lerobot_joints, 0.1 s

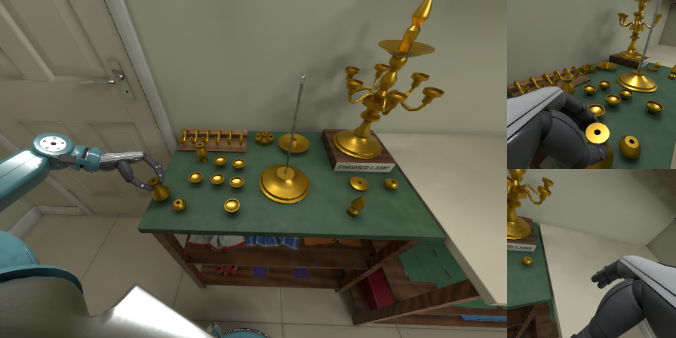R joints 117 76 -72 129 79 -98 75, 446 -332 295, 5 12 -99, 91 -42 0, 96, tips 15 -12 123, 21 106 124, 4 106 125. L joints -33 60 43 98 121 -66 -16, 361 439 72, -8 -70 -71, -99 12 0, 19, tips 14 -30 124, 24 -62 125, 6 -64 125. Torso joints 234. Base. Camera 171 34 488, 63 30 -72, 43 -90 0
{"right_j1.pos": 117.4, "right_j2.pos": 76.2, "right_j3.pos": -72.5, "right_j4.pos": 128.7, "right_j5.pos": 79.5, "right_j6.pos": -98.2, "right_j7.pos": 75.5, "right_grip.pos": 100, "right_thumb_x.pos": 15.0, "right_thumb_y.pos": -12.0, "right_thumb_z.pos": 123.1, "right_index_x.pos": 21.2, "right_index_y.pos": 105.6, "right_index_z.pos": 124.3, "right_middle_x.pos": 4.0, "right_middle_y.pos": 106.3, "right_middle_z.pos": 125.3, "left_j1.pos": -33.0, "left_j2.pos": 59.7, "left_j3.pos": 43.1, "left_j4.pos": 98.2, "left_j5.pos": 121.0, "left_j6.pos": -66.5, "left_j7.pos": -16.2, "left_grip.pos": 19, "left_thumb_x.pos": 14.2, "left_thumb_y.pos": -29.6, "left_thumb_z.pos": 123.7, "left_index_x.pos": 23.6, "left_index_y.pos": -62.0, "left_index_z.pos": 125.4, "left_middle_x.pos": 6.2, "left_middle_y.pos": -64.4, "left_middle_z.pos": 125.0, "t1.pos": 233.7, "forward.pos": 0.0, "left.pos": 0.0, "turn_left.pos": 0.0}

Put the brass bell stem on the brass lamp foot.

{"right_j1.pos": 117.4, "right_j2.pos": 76.3, "right_j3.pos": -72.5, "right_j4.pos": 128.7, "right_j5.pos": 79.5, "right_j6.pos": -98.1, "right_j7.pos": 75.4, "right_grip.pos": 100, "right_thumb_x.pos": 15.0, "right_thumb_y.pos": -12.0, "right_thumb_z.pos": 123.1, "right_index_x.pos": 21.2, "right_index_y.pos": 105.6, "right_index_z.pos": 124.3, "right_middle_x.pos": 4.0, "right_middle_y.pos": 106.3, "right_middle_z.pos": 125.3, "left_j1.pos": -23.4, "left_j2.pos": 68.0, "left_j3.pos": 32.3, "left_j4.pos": 91.2, "left_j5.pos": 126.0, "left_j6.pos": -66.0, "left_j7.pos": -18.4, "left_grip.pos": 3, "left_thumb_x.pos": 19.4, "left_thumb_y.pos": -61.7, "left_thumb_z.pos": 109.7, "left_index_x.pos": 21.5, "left_index_y.pos": -45.3, "left_index_z.pos": 118.2, "left_middle_x.pos": 5.4, "left_middle_y.pos": -48.6, "left_middle_z.pos": 118.0, "t1.pos": 233.8, "forward.pos": 0.1, "left.pos": 0.0, "turn_left.pos": 0.0}
